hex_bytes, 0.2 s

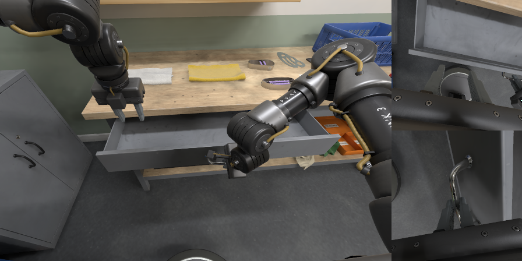R 117 528 336, -11 89 45, -9 -46 88, 12. L -192 312 362, -1 99 14, 100 0 7, 46. Base. Head -6 46. Camera 577, 0 72 70, 100 0 0

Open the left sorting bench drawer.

8027EF800800800800FFF800800800800800800940800800800800800
